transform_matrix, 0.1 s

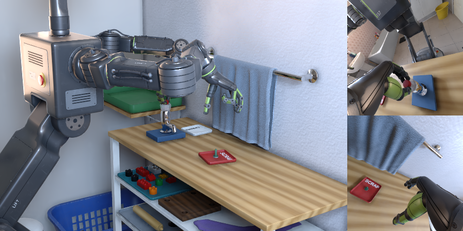R 420 -351 222, -1 1 -100, 94 -33 -1, 93, tips 15 -7 124, 24 101 125, 7 101 126, -10 40 66, -22 39 60. L 487 67 157, 1 -1 -100, 92 39 0, 16, tips 14 -30 124, 24 -61 126, 6 -62 124, -10 -43 56, -22 -42 51. Base. Camera -692 -1605 681, 57 78 -28, 81 -59 0
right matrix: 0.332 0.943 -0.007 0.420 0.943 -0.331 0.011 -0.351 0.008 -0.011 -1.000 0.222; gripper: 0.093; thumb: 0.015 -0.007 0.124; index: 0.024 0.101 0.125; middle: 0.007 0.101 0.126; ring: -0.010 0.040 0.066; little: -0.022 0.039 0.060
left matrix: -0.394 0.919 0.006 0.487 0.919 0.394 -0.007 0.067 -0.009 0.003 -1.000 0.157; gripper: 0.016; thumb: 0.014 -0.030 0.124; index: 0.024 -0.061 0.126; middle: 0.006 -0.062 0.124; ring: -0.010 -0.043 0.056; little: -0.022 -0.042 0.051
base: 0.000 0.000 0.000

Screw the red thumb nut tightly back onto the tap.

right matrix: 0.331 0.943 -0.007 0.420 0.943 -0.331 0.011 -0.351 0.008 -0.010 -1.000 0.223; gripper: 0.092; ring: -0.010 0.040 0.065; little: -0.021 0.039 0.060
left matrix: -0.396 0.918 0.009 0.487 0.918 0.396 0.008 0.068 0.004 0.011 -1.000 0.156; gripper: 0.002; thumb: 0.014 -0.031 0.124; index: 0.024 -0.060 0.126; middle: 0.006 -0.061 0.124; little: -0.021 -0.042 0.051
